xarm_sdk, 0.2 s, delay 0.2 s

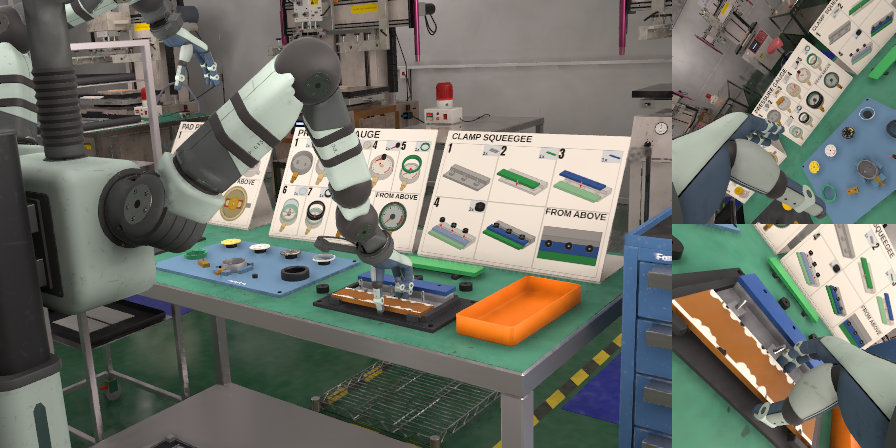R 453 -336 827, 3 0 -100, 100 0 3, 52, tips 12 7 105, 20 72 106, 5 72 105, -9 34 55. L 441 123 1219, 0 0 -100, -100 0 0, 81, tips 13 10 103, 18 -89 104, 3 -89 105, -11 -90 102. Base. Camera -610 -1126 1298, 74 63 -24, 64 -77 -6
right.set_servo_cartesian([452.7, -336.3, 827.3, 178.2, -0.2, 90.3])
right.set_gripper_position(553)
right.move_thumb(12.3, 6.6, 104.8)
right.move_index(19.7, 71.7, 105.7)
right.move_middle(5.0, 71.6, 105.4)
right.move_ring(-8.8, 34.3, 55.2)
left.set_servo_cartesian([441.2, 122.9, 1218.6, 180.0, 0.1, -90.0])
left.set_gripper_position(850)
left.move_thumb(12.6, 10.3, 103.3)
left.move_index(17.7, -89.0, 104.3)
left.move_middle(3.4, -89.5, 105.3)
left.move_ring(-10.6, -90.1, 102.1)
base.move(0.0, 0.0, 0.0)

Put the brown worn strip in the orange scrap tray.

right.set_servo_cartesian([453.5, -335.5, 826.3, 178.4, -0.3, 90.2])
right.set_gripper_position(446)
right.move_thumb(12.3, 12.6, 104.8)
right.move_index(19.8, 65.7, 105.7)
right.move_middle(5.0, 64.3, 105.1)
right.move_ring(-8.8, 34.3, 55.3)
left.set_servo_cartesian([442.2, 122.7, 1218.2, 180.0, 0.0, -90.0])
